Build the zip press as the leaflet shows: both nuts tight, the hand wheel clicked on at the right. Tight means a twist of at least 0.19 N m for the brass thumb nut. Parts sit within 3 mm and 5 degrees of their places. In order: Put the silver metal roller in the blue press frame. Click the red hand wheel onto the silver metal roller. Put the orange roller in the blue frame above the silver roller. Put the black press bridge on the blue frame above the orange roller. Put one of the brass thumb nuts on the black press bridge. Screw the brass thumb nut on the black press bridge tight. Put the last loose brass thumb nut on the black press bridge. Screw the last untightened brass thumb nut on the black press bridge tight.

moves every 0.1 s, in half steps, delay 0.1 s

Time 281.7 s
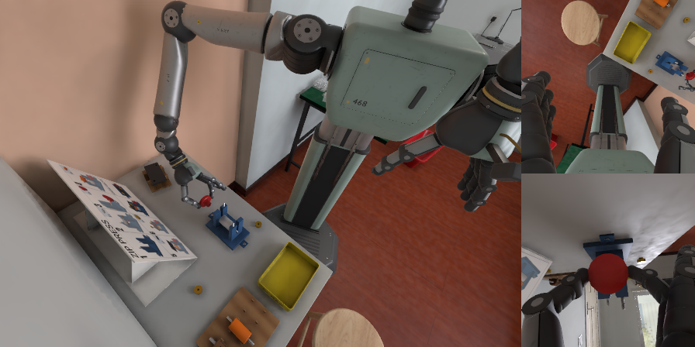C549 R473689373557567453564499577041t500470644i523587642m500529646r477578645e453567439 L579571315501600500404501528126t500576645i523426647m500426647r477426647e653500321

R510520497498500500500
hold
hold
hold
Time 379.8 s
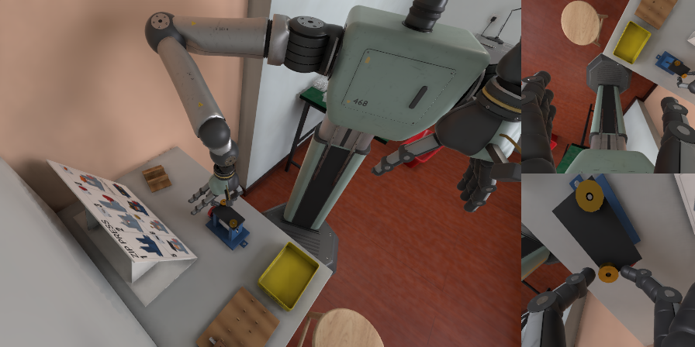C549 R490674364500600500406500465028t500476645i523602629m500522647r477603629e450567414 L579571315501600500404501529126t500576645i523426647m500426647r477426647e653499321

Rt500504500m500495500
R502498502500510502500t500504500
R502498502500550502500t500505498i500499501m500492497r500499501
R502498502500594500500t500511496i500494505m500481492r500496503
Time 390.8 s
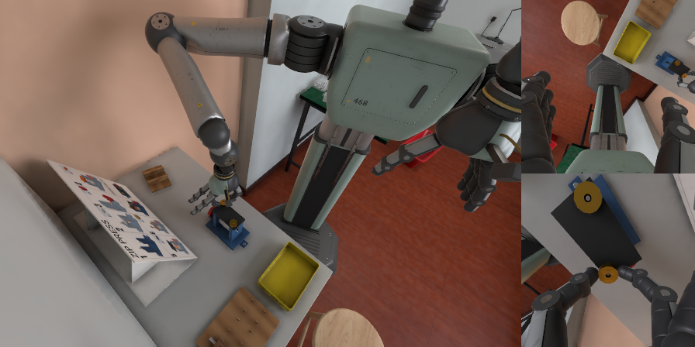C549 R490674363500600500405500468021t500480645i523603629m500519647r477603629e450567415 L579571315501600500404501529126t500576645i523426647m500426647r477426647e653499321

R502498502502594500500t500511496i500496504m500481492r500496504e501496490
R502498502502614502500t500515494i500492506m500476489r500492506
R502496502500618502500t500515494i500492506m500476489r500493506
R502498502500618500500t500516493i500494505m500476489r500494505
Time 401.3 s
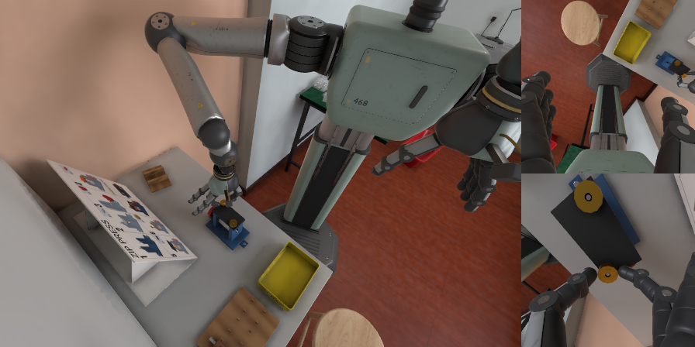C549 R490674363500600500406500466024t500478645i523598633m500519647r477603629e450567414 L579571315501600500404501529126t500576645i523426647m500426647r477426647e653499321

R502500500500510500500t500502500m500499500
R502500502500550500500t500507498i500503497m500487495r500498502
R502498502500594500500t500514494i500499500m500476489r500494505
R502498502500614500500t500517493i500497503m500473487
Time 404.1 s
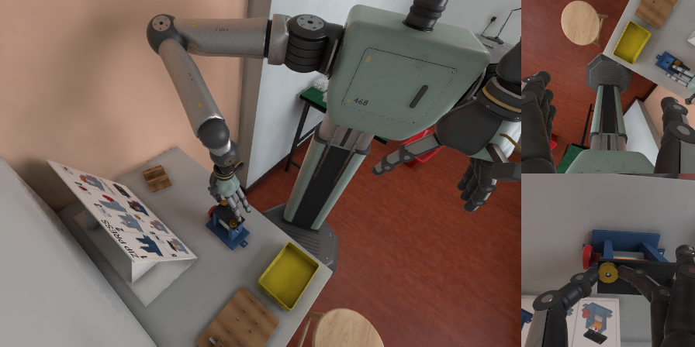C549 R490674364500600500585500448020t500480645i523584643m500518647r477580644e450568416 L579571315501600500404501529126t500576645i523426647m500426647r477426647e653499321

R502498502t500499500m500500499
R502498504500496500500t500497500m500502500
R502498504500496500500t500494500i500506496m500506500r500506496
R504498502500490500500t500495500i500512492m500506500r500511493
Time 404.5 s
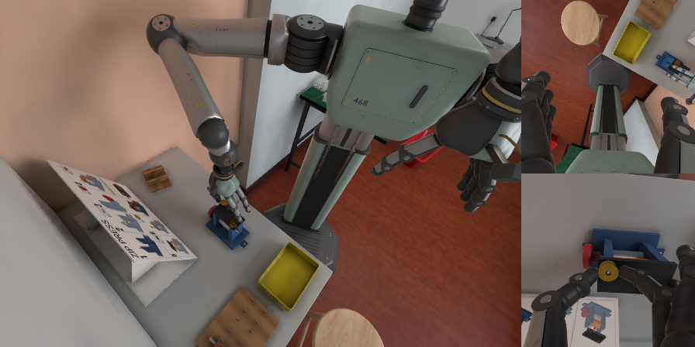C549 R490674363500600500586499449023t500479645i523584642m500520647r477582644e450568416 L579571315501600500404501529126t500576645i523426647m500426647r477426647e653499321

R504498502500454500500t500497500i500513491m500503500r500513492
R502498502500414500500i500511492r500513491
R502498500498396500500i500508494r500510492e500494494
R502498500498392500500i500506496
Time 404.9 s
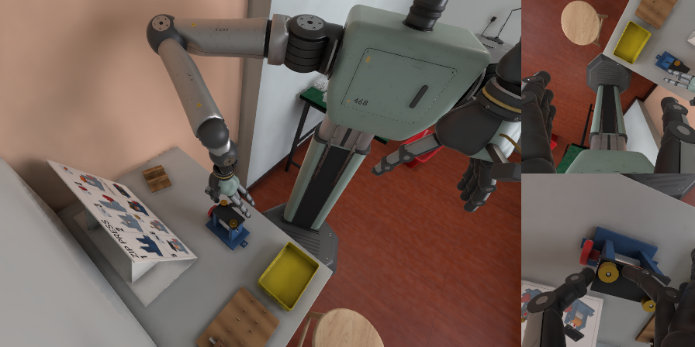C549 R490674364501600500598499482032t500475645i523596634m500525647r477596635e450568416 L579571315501600500404501529126t500576645i523426647m500426647r477426647e653499321

R502498502498390500500
R502500502498390500500i500501499r500503498
R502498500498392502500i500501499
R502498502498400502500r500504496
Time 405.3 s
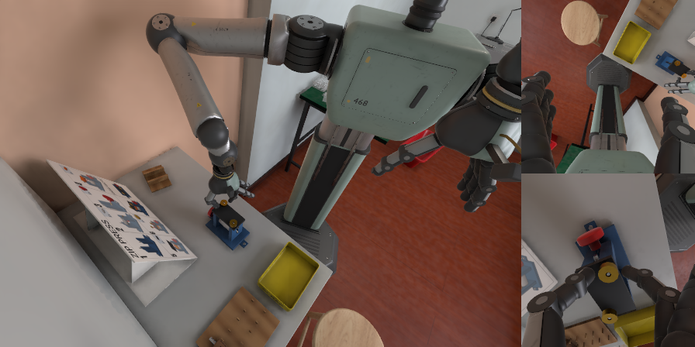C549 R490674363501600500580499560032t500475645i523601631m500524647r477598633e450568416 L579571315501600500404501529126t500576645i523426647m500426647r477426647e653499321

R502498502500436500500r500504497
hold
hold
hold
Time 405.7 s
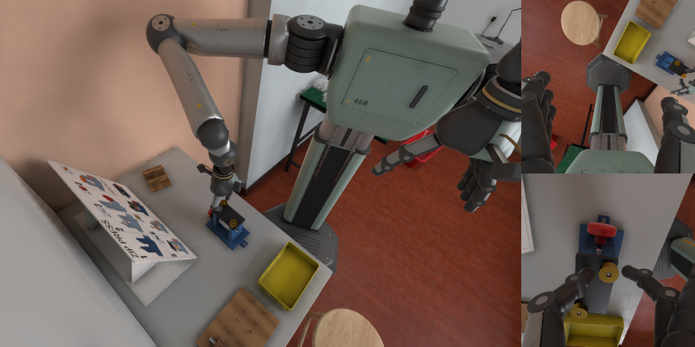C549 R490674363501600500543499590032t500475645i523601630m500524647r477602630e450568415 L579571315501600500404501529126t500576645i523426647m500426647r477426647e653499321

R502498502t500503500m500496500
Rt500505500i500501499m500494500
R502498502500502500500
Rt500505500m500494500
R502498502t500505500m500494500
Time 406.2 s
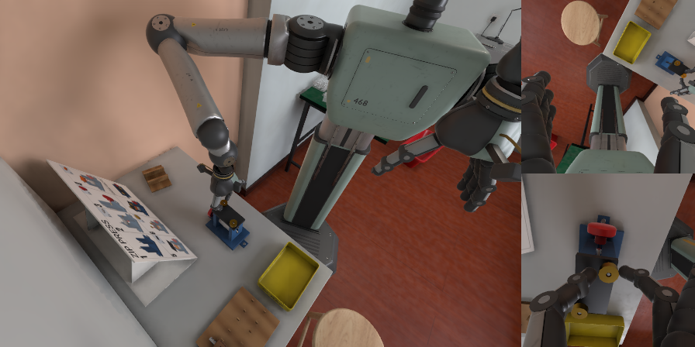C549 R490674364501600500544499590024t500478645i523601631m500520647r477602629e450568415 L579571315501600500404501529126t500576645i523426647m500426647r477426647e653499321

R502498502500502502500t500505500i500502498m500499499
Rt500504499m500492497
R502498502500506500500t500512495i500499501m500479491r500495504
R502498502500526500500t500518492i500496503m500469485r500494505
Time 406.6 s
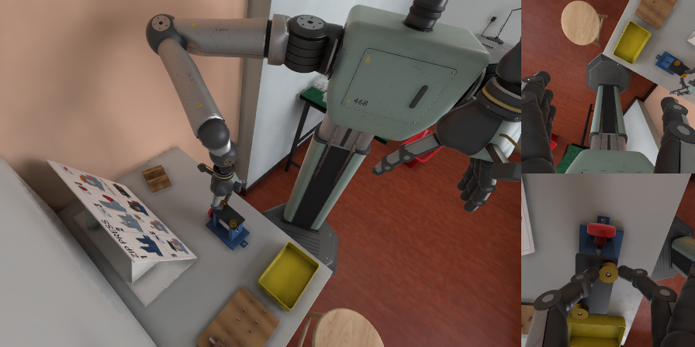C549 R490674364500600500545500589020t500481645i523600631m500519647r477602629e450568415 L579571315501600500404501529126t500576645i523426647m500426647r477426647e653499321

R502498502500548500500t500518492i500493505m500471486r500494505e498494498
R502498502500558500500i500493505r500494505
R502498502500556500500t500517493i500493505m500473488r500494505
R502498502500548500500t500516493i500493504m500474488r500493505
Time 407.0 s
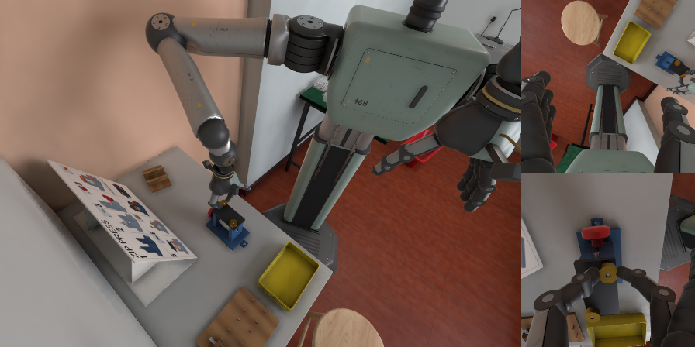C549 R490674364501600500569499572017t500482645i523594636m500517646r477596635e450567415 L579571315501600500404501529126t500576645i523426647m500426647r477426647e653499321

R502498502500538500500i500493504r500493504
R502498502500534500500i500493504m500475488
R502498502500532500500i500493504m500475489r500495503
R502498500500532500500i500493504r500493504
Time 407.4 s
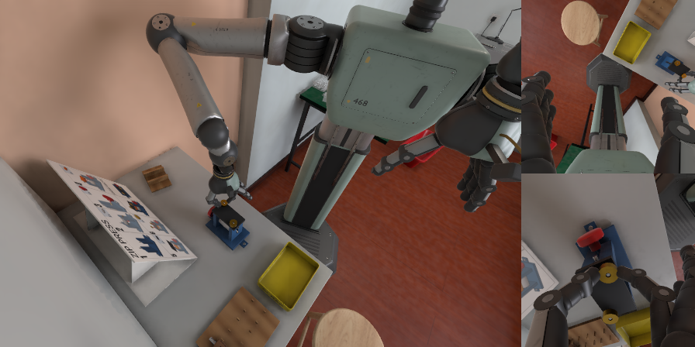C549 R490674364501600500588499547017t500482645i523586641m500517647r477588640e450568416 L579571315501600500404501529126t500576645i523426647m500426647r477426647e653499321

R502498500500530500500i500494503r500493504
R502498502500520502500t500515494
Rr500497501
hold
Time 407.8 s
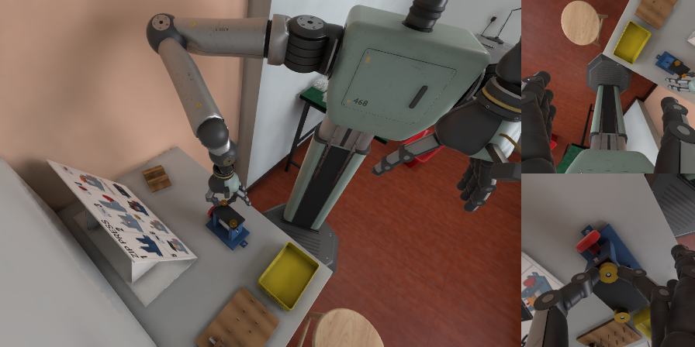C549 R490674364500600500596500528018t500482645i523579645m500517647r477581644e450568416 L579571315501600500404501529126t500576645i523426647m500426647r477426647e653499321

Ri500499500m500475489r500498501
R502498502500502500500
R502498502500512500500
R502498502500522500500
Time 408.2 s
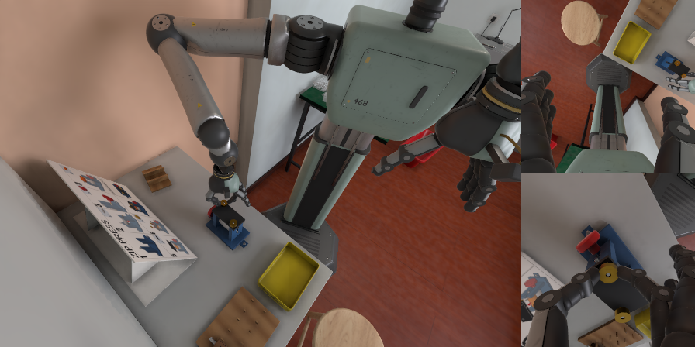C549 R490674364500600500596500527018t500482645i523577645m500517647r477579645e450568416 L579571315501600500404501528126t500576645i523426647m500426647r477426647e653499321

R502498502500526500500
R502498502500524500500
R502498502500516500500
hold
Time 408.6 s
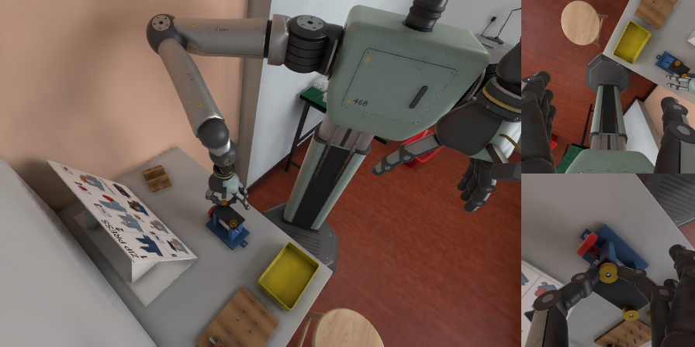C549 R490674364501600500599499511018t500481645i523577645m500517647r477578645e450568416 L579571315501600500404501529126t500576645i523426647m500426647r477426647e653499321

hold
R502498500500514500500
R502498500500526500500
R502498498500530502500
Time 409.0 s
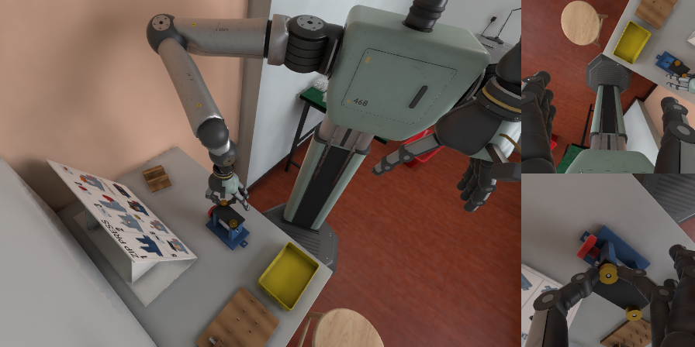C549 R490674364501600500600499504018t500481645i523577645m500517647r477578645e450568416 L579571315501600500404501529126t500576645i523426647m500426647r477426647e653499321

R502498496498528502500
R502498494498518500500
R500496494
Rt500514494m500477490r500499500
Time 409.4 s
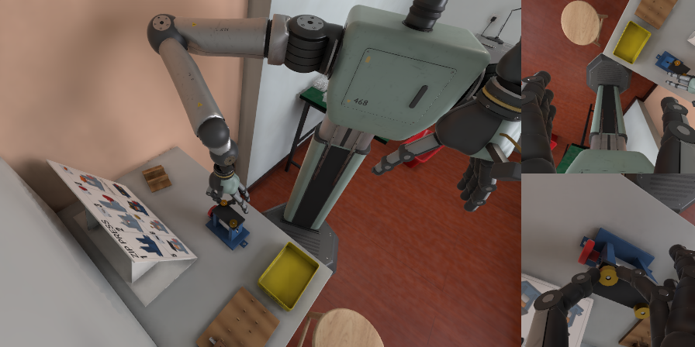C549 R490674365501600500599499488016t500482644i523577645m500516647r477578645e450568416 L579571315501600500404500529126t500576645i523426647m500426647r477426647e653499321

Rm500478490
R500498494498502502500t500510496m500483493
Rt500503499m500494498r500501500
Rt500499500m500499500
Rm500501500
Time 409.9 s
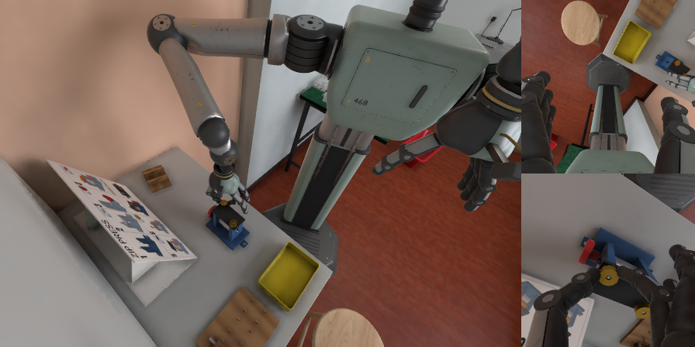C549 R490674365500600500599500487017t500482644i523577645m500517647r477578645e450568416 L579571315501600500404501529126t500576645i523426647m500426647r477426647e653499321

Rt500499500
R502498498500496500500t500499500
Rt500497500m500501499
R502498500500496500500t500493500i500508496m500505499r500508496
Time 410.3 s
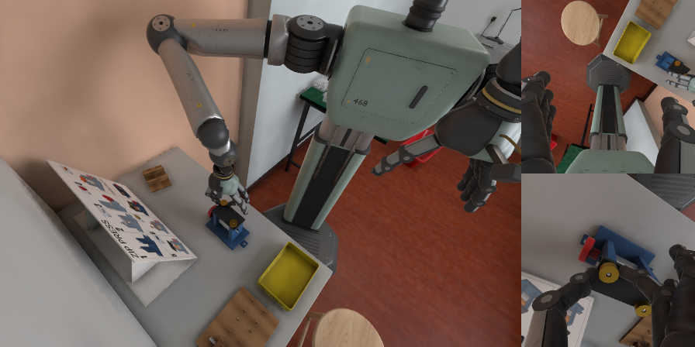C549 R490674364501600500599499489022t500480645i523577645m500520647r477578645e450568416 L579571315501600500404501528126t500576645i523426647m500426647r477426647e653499321

R502498502498492500500t500492500i500514492m500505499r500513492
R502498502498462500500t500496500i500514492r500514492
R502498502500428500500t500499500i500516490m500501500r500513491e499492490
R502498502500414500500i500512492r500512491
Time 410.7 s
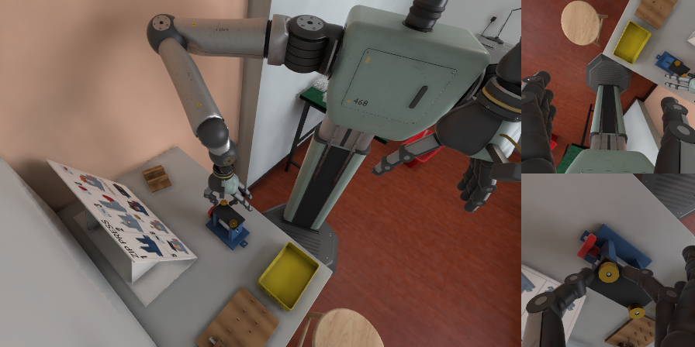C549 R490674364501600500600499509033t500473645i523590638m500525646r477592638e450568416 L579571315501600500404501529126t500576645i523426647m500426647r477426647e653499321

R502498500498410502500i500508494r500505496
R502498502498410502500i500505496
R504498502500416500500r500504497
R502498502500448500500r500504496
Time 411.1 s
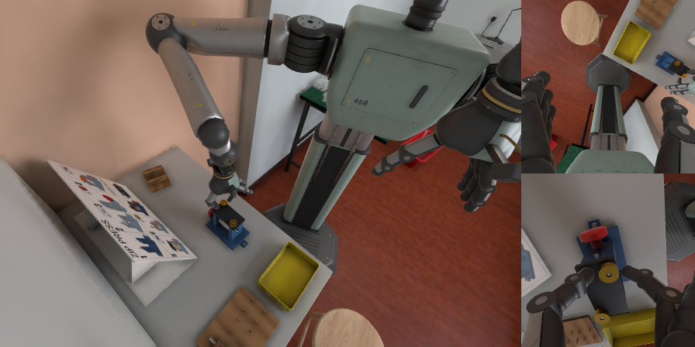C549 R490674364500600500572500570033t500474645i523602630m500524646r477598633e450567415 L579571315501600500404501529126t500576645i523426647m500426647r477426647e653499321

R502498502500482500500r500504496
hold
hold
R502498500t500501500m500499500
R502498500500502500500t500505500m500495500
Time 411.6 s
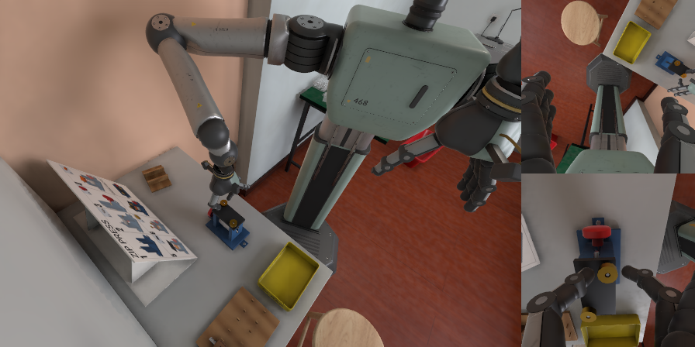C549 R490674364501600501560499580033t500474645i523603629m500524646r477599633e450568415 L579571315501600500404501529126t500576645i523426647m500426647r477426647e653499321

R502498500500504500500t500508500m500492500
Rt500502499m500497499
Rt500511497i500498502m500484495r500502498
Rt500519492i500495504m500471486r500499501
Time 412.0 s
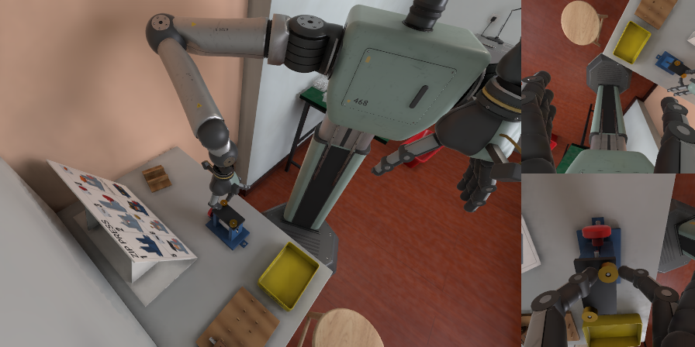C549 R490674364501600501562499579023t500479645i523603629m500519646r477599633e450568415 L579571315501600500404501529126t500576645i523426647m500426647r477426647e653499321

R502496500498502500500t500526488i500492506m500463479r500496503
R502496500i500493505r500495504
R502496500500504500500t500525488i500494505m500464479r500494504
R502496500500506502500i500493504r500494504
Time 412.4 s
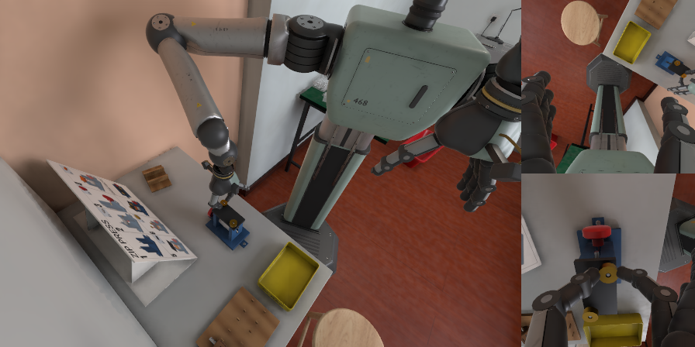C549 R490674364501600500562499578018t500481644i523595635m500517645r477594636e450568416 L579571315501600500404501529126t500576645i523426647m500426647r477426647e653499321

R502496500500512502500i500493504
R504496500500518500500i500493504m500463479r500494504
R504496500500522500500i500493504r500494503
R504496500500520500500i500493504r500495503
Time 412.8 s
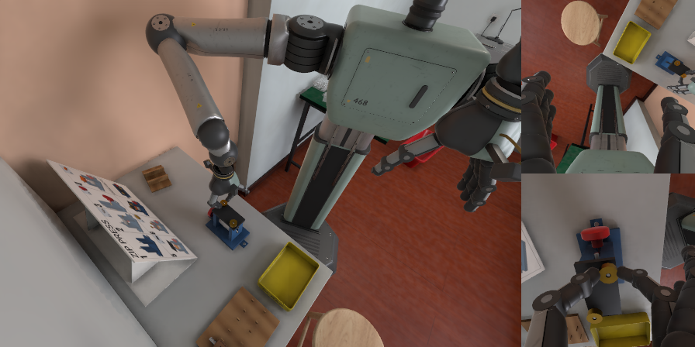C549 R490674364500600500570499572018t500482644i523587640m500517646r477588641e450568415 L579571315501600500404501529126t500576645i523426647m500426647r477426647e653499321

R502496500500512500500i500493504
Ri500494503r500496502
Rr500497501
hold
